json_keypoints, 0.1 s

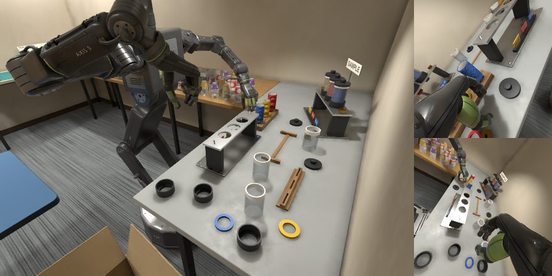R 403 -370 363, -1 0 -100, 46 89 -1, 18, tips 15 30 124, 24 63 125, 6 63 125, -10 40 66, -21 39 60. L 392 281 67, 0 0 -100, -77 64 0, 46, tips 15 -16 124, 24 -78 125, 6 -77 125, -10 -40 66, -21 -39 60. Base. Camera 700 -810 573, -40 75 -53, 90 44 -6
{"right": {"points": [403.4, -369.9, 483.0, 394.1, -387.1, 363.1, 411.5, -353.6, 362.9], "thumb": [14.9, 30.4, 124.3], "index": [24.0, 63.1, 124.9], "middle": [6.2, 63.2, 125.1], "ring": [-9.7, 39.9, 66.0], "little": [-20.9, 39.4, 59.8]}, "left": {"points": [391.4, 281.0, 187.5, 366.6, 302.6, 67.4, 417.3, 260.1, 67.5], "thumb": [15.3, -16.3, 124.2], "index": [23.7, -77.5, 125.1], "middle": [6.3, -77.3, 125.3], "ring": [-9.9, -40.0, 66.3], "little": [-21.5, -39.3, 59.6]}, "base": [0.0, 0.0, 0.000]}

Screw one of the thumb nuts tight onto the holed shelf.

{"right": {"points": [403.2, -370.0, 483.1, 394.0, -387.0, 363.2, 411.3, -353.6, 363.0], "thumb": [14.8, 30.4, 123.8], "index": [24.0, 62.9, 124.9], "middle": [6.1, 63.0, 124.6], "ring": [-9.7, 39.8, 66.0], "little": [-20.7, 39.4, 59.9]}, "left": {"points": [391.0, 286.8, 190.6, 366.1, 308.5, 70.5, 416.9, 265.9, 70.6], "thumb": [15.4, -16.2, 124.2], "index": [23.7, -77.6, 125.1], "middle": [6.2, -77.5, 125.3], "ring": [-10.0, -40.4, 66.2], "little": [-21.1, -39.6, 59.8]}}
